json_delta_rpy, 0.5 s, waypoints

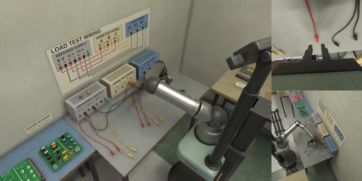R 441 -160 861, -50 4 -87, -8 -100 0, 26. Base. Camera -112 799 1868, 51 -54 -67, -73 -68 -1

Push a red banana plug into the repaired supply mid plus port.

{"arm": {"position": {"x": -12.4, "y": 1.4, "z": -44.8}, "rotation": {"roll": 0.0, "pitch": 0.0, "yaw": 2.1}}, "base": {"forward": 0.0, "left": 0.5, "turn_left": 0.0}}
